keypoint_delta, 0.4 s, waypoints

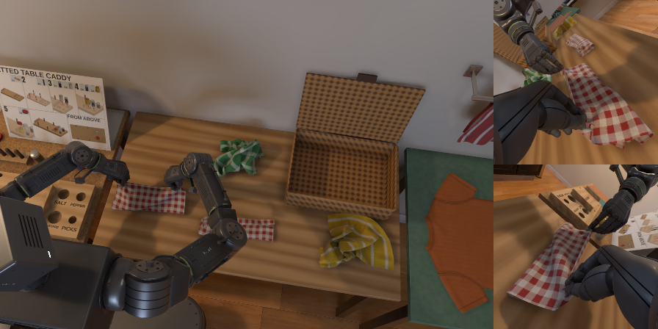R -245 1335 586, -1 100 -5, -99 0 14, 0, tips 12 34 105, 18 42 105, 4 41 106, -11 38 102, -23 40 92. L -436 1329 601, 0 100 -4, -100 0 5, 0, tips 12 -35 106, 19 -43 106, 2 -40 106, -10 -38 102, -23 -40 91. Base. Camera 1420, 1 89 45, 100 -1 0

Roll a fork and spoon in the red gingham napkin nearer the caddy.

R505534533496499481496499481t504533483i497482491m501490494r500501500l500501500 L506536537495497477495498477t505465483i496519491m503510494r500499500l500500500 B500500500
